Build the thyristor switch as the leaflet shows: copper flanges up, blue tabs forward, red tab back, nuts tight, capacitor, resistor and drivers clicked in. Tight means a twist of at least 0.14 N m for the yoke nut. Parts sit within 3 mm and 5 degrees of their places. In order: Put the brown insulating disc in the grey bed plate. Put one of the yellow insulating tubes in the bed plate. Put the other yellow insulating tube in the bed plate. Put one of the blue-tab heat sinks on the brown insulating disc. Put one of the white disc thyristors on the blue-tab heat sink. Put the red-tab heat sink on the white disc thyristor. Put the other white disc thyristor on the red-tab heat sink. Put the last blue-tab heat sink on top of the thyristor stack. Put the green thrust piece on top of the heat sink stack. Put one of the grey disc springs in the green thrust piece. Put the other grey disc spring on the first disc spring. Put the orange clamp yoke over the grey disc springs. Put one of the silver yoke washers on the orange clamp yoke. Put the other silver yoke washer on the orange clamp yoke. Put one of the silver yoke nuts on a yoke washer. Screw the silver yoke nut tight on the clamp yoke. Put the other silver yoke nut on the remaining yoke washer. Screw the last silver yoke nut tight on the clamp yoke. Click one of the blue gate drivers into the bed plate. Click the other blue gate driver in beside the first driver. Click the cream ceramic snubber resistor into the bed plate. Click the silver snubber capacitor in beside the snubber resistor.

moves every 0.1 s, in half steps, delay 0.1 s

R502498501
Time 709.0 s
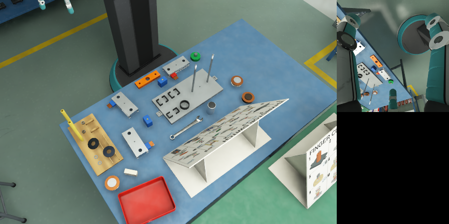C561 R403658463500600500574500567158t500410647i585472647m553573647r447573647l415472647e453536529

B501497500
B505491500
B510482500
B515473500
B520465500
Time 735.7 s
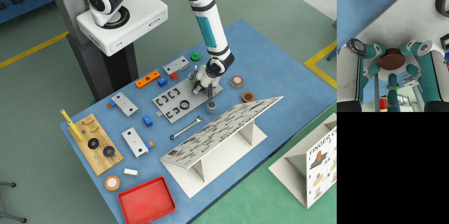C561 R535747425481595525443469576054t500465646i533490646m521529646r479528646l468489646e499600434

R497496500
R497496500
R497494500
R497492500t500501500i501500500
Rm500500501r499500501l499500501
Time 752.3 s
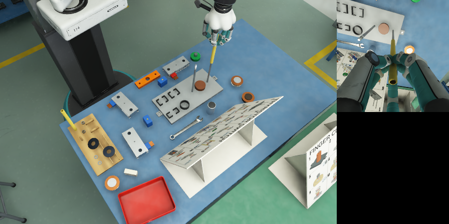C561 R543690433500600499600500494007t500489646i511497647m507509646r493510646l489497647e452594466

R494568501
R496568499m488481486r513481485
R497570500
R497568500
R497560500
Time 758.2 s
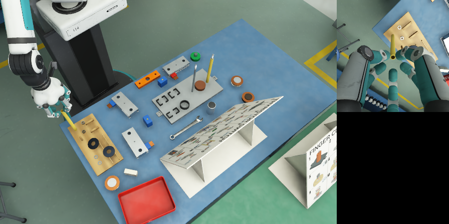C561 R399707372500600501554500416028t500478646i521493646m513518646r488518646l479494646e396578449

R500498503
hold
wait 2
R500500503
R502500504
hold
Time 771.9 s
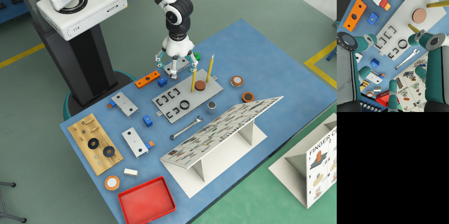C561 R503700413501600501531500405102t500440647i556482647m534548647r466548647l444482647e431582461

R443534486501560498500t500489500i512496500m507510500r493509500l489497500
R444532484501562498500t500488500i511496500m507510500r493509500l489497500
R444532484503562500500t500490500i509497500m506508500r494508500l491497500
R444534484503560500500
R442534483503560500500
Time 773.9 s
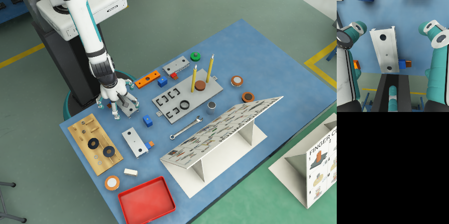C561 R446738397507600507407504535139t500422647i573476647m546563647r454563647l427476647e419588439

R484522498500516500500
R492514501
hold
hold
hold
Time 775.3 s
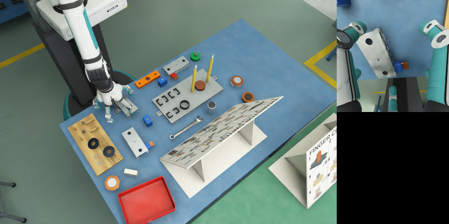C561 R443743396507600506412503548139t500422647i573476647m546563647r454563647l427476647e418590435

R500534503500500503500
R499538502
R499530502
R497514500
hold
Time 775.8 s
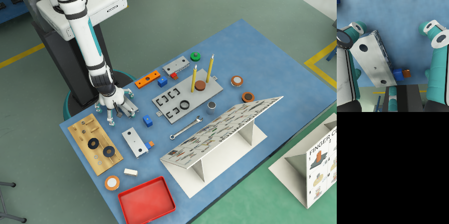C561 R443751396506600507412502548139t500422647i573476647m546563647r454563647l427476647e421596430

hold
Rt500503500i499500500r501499500l501500500
Rt500506500i496501500m498497500r503496500l504501500
hold
Ri496501500r503496500l504502500
Rt500497500i496501500m498497500r503496500l504502500
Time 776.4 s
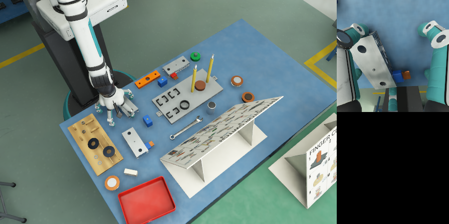C561 R443751396506600507412502548131t500427647i570477647m544560647r457559647l430477647e421595430

Ri496501500m498497500r503496500l504502500
Ri496501500m498497500r500499500l504501500
Ri496501500m498497500r500501500l499500500
Ri496501500m498497500r499501500l499500500
Ri496502500m498497500
Ri496502500m497497500
Ri496502500m497497500
Ri496501500m497497500
Ri496501500m498496500
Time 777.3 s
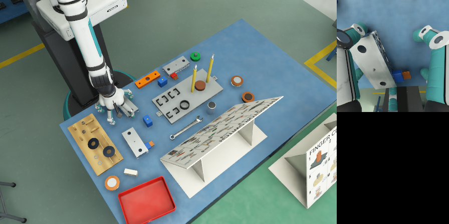C561 R443751396506600507412502548127t500424647i560481647m539554647r458559647l432478647e421595430

Ri495501500m498496500
Rm498496500
Ri495501500m497496500
Ri495502500
Rm497496500
Ri495502500m497496500
Ri495502500m497496500
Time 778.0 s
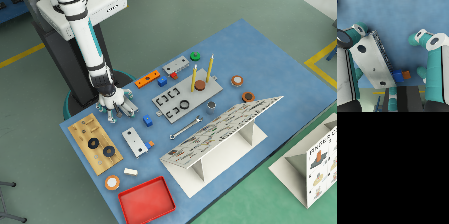C561 R443751396506600507412502548122t500423647i552483647m534547647r458559647l432478647e421595430

Ri495502500m497496500
Ri495502500m497496500
Ri495501500m497496500
Ri495501500m497496500
Ri495501500m497496500
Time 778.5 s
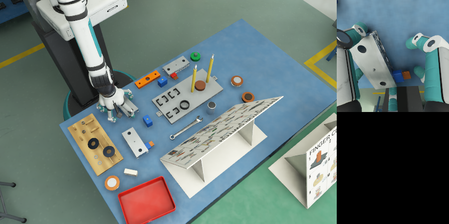C561 R443751396506600507412502548117t500423647i545485647m530541647r458559647l432478647e421595430

Ri495502500m497496500
Ri495502500m497496500
Ri495502500m496496500
Ri495502500m496495500
Ri495502500m496495500
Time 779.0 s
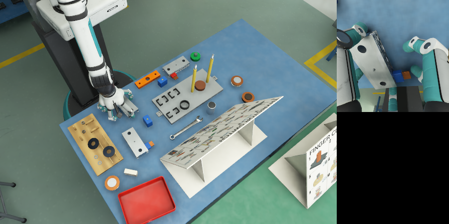C561 R443751396506600507412502548112t500423647i538488647m525535647r458559647l432478647e421595430

Ri495502500m497495500
Ri495502500m497495500
Ri495502500m497495500
Ri494501500m496495500
Ri494501500m496495500
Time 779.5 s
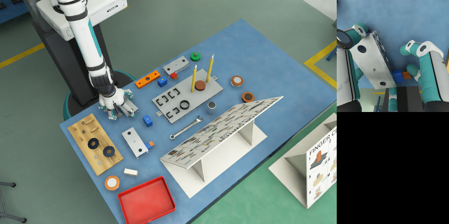C561 R443751396506600507412502548106t500423647i531490647m521528647r458559647l432478647e421595430

Ri494501500m496495500
Ri494502500m496495500
Ri495502500m496495500
Ri494502500m496495500
Ri494502500m496495500
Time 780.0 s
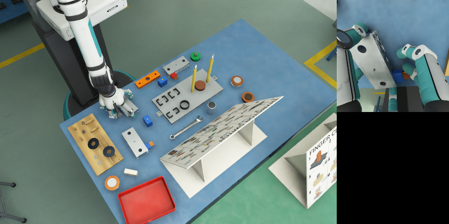C561 R443751396506600507412502548100t500423647i523492647m515521647r458559647l432478647e421595430

Ri494502500m496495500
Ri494502499m496495499
Ri494502499m496495499
Ri494502500m497495500
Ri495502500m497496500
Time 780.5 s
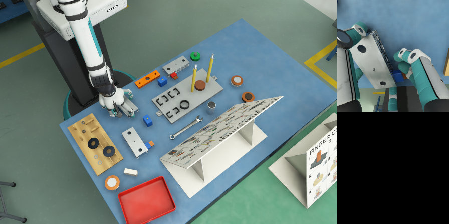C561 R443751396506600507412502548095t500423647i515495647m510515647r458559647l432478647e421595430

Ri495502500m497495500
Ri494502500m497495500
Ri494502500m497495500
Ri493503501m496494499
Ri494503501m496493501
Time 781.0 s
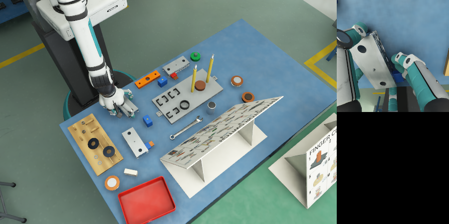C561 R443751396506600507412502548091t500423647i508496648m506509648r458559647l432478647e421595430

Rt500519500i485506490m491486491r509487501l515505501
Rt500510500i497503498m498495499r501499500l501500500
Ri497504499m499494499r501499500l501500500
Rt500516500i486510492m494484491r510482500l516504500
Rt500527498i470514477m484471476r521466496l533510496
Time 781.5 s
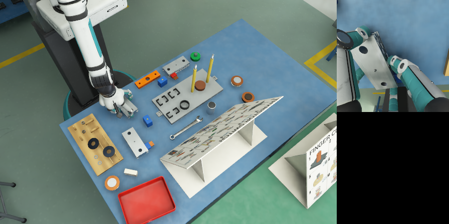C561 R443751396506600507412502548084t500430647i504495649m502507650r459560646l434479647e421596430

Rt500534496i463517466m479466465r527457492l542514492
Rm483468468
R499498502i466517468r525457492
R499496502r523458493
R499480502i467517468
R502464501500498497500
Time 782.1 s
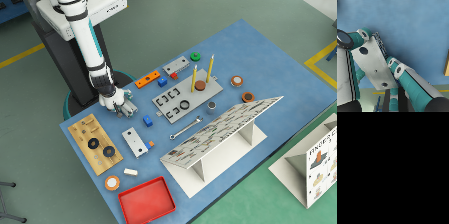C561 R443751396506600507412502548080t500432646i499495648m496504647r461559646l437481647e421596430

R508464503500490497500r522457493
R511470506498480499500
R517476508498474499500
R520480510497470498500i467518469r521457493l540514493
R520480510497466498500
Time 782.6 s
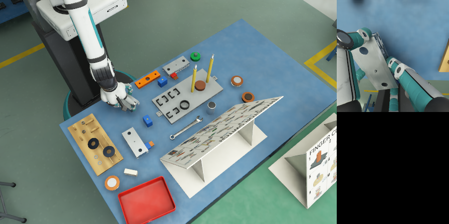C561 R447743398506600506405504530080t500432646i499495647m496504647r460559646l436481647e421590437

R520480510498464496500
R523478510498464496500i468519468r520457493
R523478513497464498500
R523478513497462498500
R523478510497464498500
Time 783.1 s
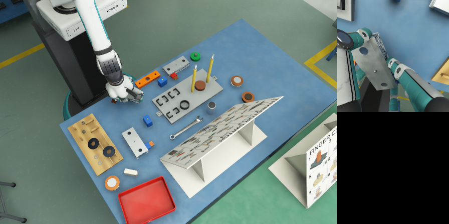C561 R453737401506600505400506495081t500433646i499495647m496505647r460559646l436481647e422587442

R523478510498464499500
R523478510500462497500i468520469r519456493l540515493
R523478510498462496500
R521480512497464498500
R521480512497464498500i467516468l540516492
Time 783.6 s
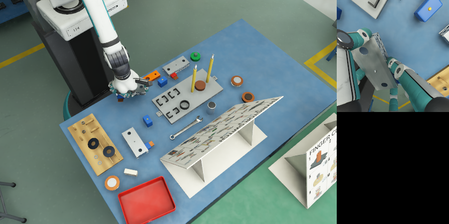C561 R460733404506600504409507460081t500433646i499495647m496505647r460559646l436481647e423585447

R524478511497464498500
R523478510498464499500
R521478512498462499500
R521478512498462499500
R521478512497464500500i468517469r519455493l540517492
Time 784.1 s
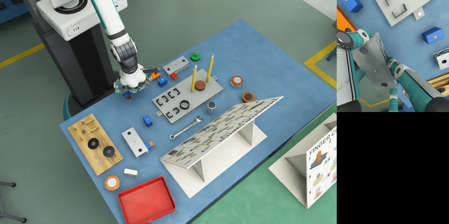C561 R467727406506600503429507430081t500433646i498495647m496505647r459559646l436481647e424583451

R521478512496464499500
R523478513497464498500
R521480512498464499500
R523478510498462499500i469518469
R523478510497462500500
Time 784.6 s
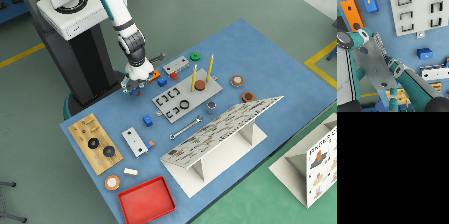C561 R473723409506600502454505411081t500433646i498495647m496505647r459559646l436481647e425582455

R521478512497464500500
R521478512498464499500
R521478512498462499500i469519470r518454493
R521478512497462500500
R523478510497464500500
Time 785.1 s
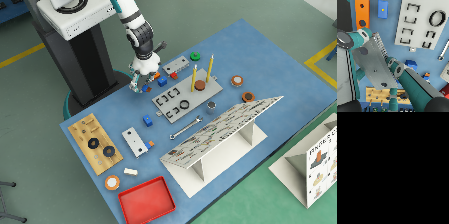C561 R480718412506600501489502401081t500433646i498495647m496505647r459559646l436481647e425580458

R523478510497464500500i467516469r519455493l540518492
R520480510497462500500
R520478510496462499500i469516471l539518492
R521478512497464500500
R521478512497464500500
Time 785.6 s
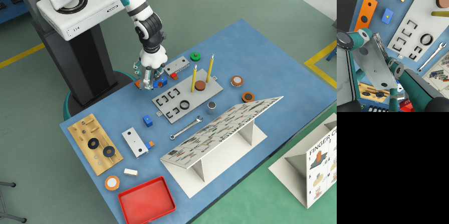C561 R487712415506600500528498404081t500433646i498495647m496505647r459559646l436481647e426579462

R523478510497464500500i469517471r518454493l540518492
R523478510497464500500
R521478512497462500500
R520478510497462500500
R521478509497464500500
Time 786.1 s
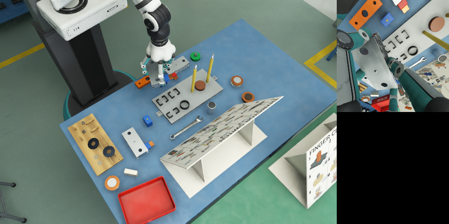C561 R493708418506600499558496418081t500433646i498495647m496505647r459559646l436481647e426579464

R523478510496464502500i470518471r517454492l539519492
R521478512496462502500
R521478512497462500500i467516469r518454493
R521478512497464500500
R520478510497464500500i470516472r518454492
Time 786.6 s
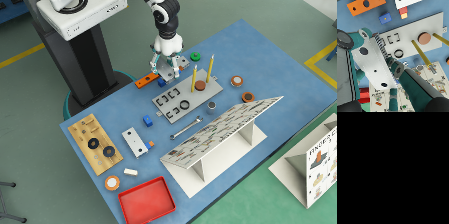C561 R501702421505600498585494447081t500433646i498495647m495505647r459559646l436481647e428579466

R520478510494464501500
R521478512494462501500
R523478510497462500500
R523478510497464500500
R521478512496464502500i470517472r517453492l539520492
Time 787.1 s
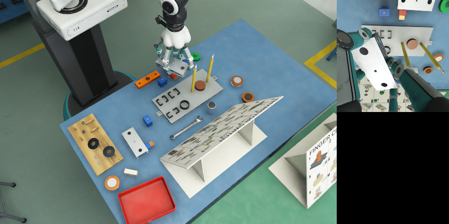C561 R508697424506600497598494481081t500433646i498495647m496505647r459559646l436481647e429579468

R521476512496464502500
R520478510496462502500
R520478510496462502500i471518472
R520478510496464502500i467516469r518454493
R523478510497464500500
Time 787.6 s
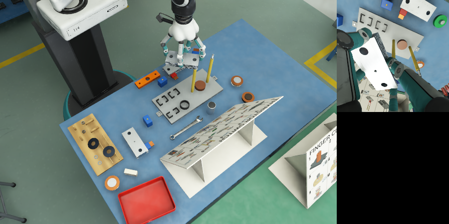C561 R514692427505600495599496517081t500433646i498495647m495505647r459559646l436481647e431580469

R521478512497462500500i471516473r517453492
R521478512496462502500
R521478512496464502500
R521478512496464502500
R520478510496464502500
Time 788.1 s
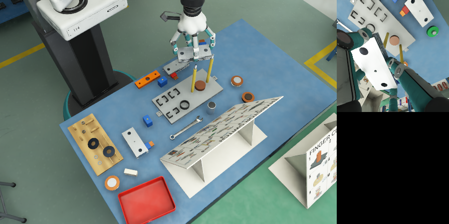C561 R521688430505600495588498547081t500433646i498495647m495505647r459559646l436481647e433580470

R521482509497464500500
R521488512497464500500i471518473l539521491
R520500510496466502500
R517516508496470502500i467516469r518454492
R511536506497476500500
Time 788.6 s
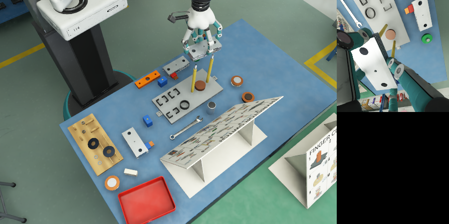C561 R527686432505600494567502574081t500433646i498495647m495505647r459559646l436482647e436582470

R506550505498484499500i471516474r517453492
R502546504
R499534502498498499500
R497514500i467516468r518454492
hold
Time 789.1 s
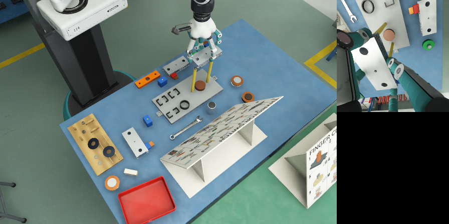C561 R529699433505600493559503581081t500433646i498495647m495505647r459559646l436482647e442586469

Ri472516474r517453492l538522491
R496496499
R496498499
R494510498i467516469r518454492l539521491
R491522498500498497500
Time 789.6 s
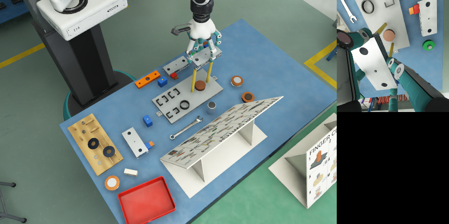C561 R529699433505600493559502581081t500433646i498495647m495505647r459559646l436482647e442586469

R493526499i472516475r516453492l538522491
R497524500
R497512500
Ri467516469r518454492l539522491
hold
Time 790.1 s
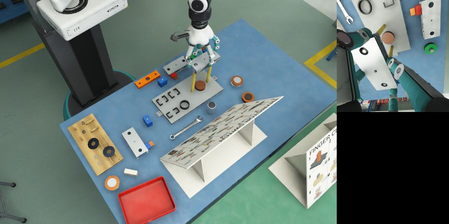C561 R528705433506600493558502581081t500433646i498495647m495505647r459559646l436482647e444587468

R497496500t499531496i473516475r516453492l538523491
hold
hold
R497498500i467516469r518453492l539522491
R497502500498498499500
R497504500t499531496i473515476r516452492l538523491
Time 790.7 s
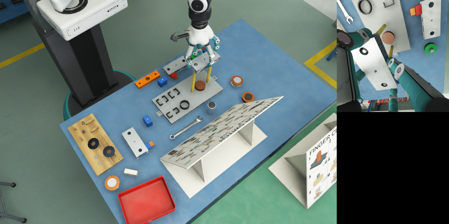C561 R528706433506600493558502581081t500433646i498495647m495505647r459559646l436482647e444587468

R497504500
R497504500
R497502500i467516469r518453493l538522491
hold
Rt499531496i474515476r516452492l538523491
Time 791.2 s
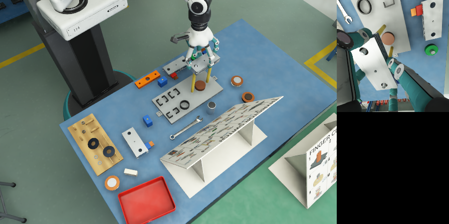C561 R528708433506600493558502582081t500433646i498495647m495505647r459560646l435482647e445588467

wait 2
Ri468516469r518453492
hold
R496494499
Rt499531496i474515477r516452492
hold
Ri468516469r518453492
hold
R497508500
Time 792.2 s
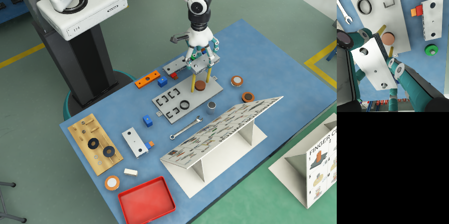C561 R528708433506600493558502582081t500433646i498495647m495505647r459560646l435482647e445588467

R497528500t499531497i475515478r516452492l538524491
R497548500
R497562500t499530497i468516469r518453492l538523491
R496566502
R496566502
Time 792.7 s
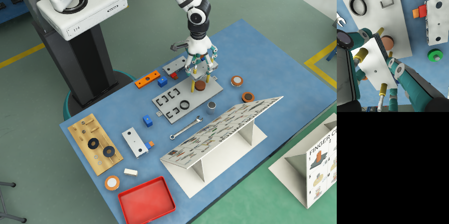C561 R528720433506600493558502582081t500433646i498495647m495505647r459560646l435482647e450592466

R496564499
R496566499
R497560500
R497548500
R497534500
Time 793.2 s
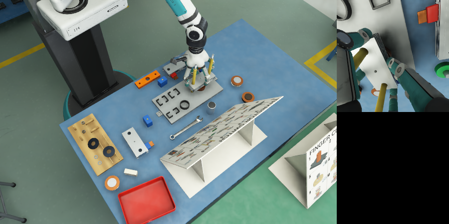C561 R528739433506600493558502582081t500433646i498495647m495505647r459560646l435482647e458601462

R497520500
R497506500
Rt499531497i475515479r516452492l538524491
R497498500
Rt499530497i468516469r518453492
hold
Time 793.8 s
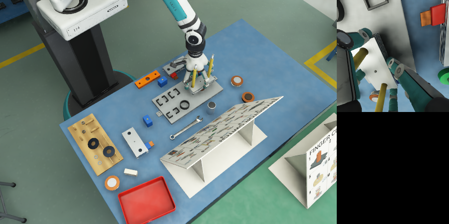C561 R528744433507600493558502582082t500433646i498495647m495505647r459560646l435482647e461604461

R497500500500500500500t499516500i482509487m492482487r512477500l521510499
Rt500500501i501500500m500499500r500500501l501500500
Rt500499500m501501498r499500500l499500500
Ri502500498m501501498r499500500
Rt500500499i502500498r499500500l500501500
Rt500499500i502500497m501500498l500501500
Rt500496500i506499499m504503499r497503501l496499501
Rt500493500i514498500m510508500r494506500l492496500
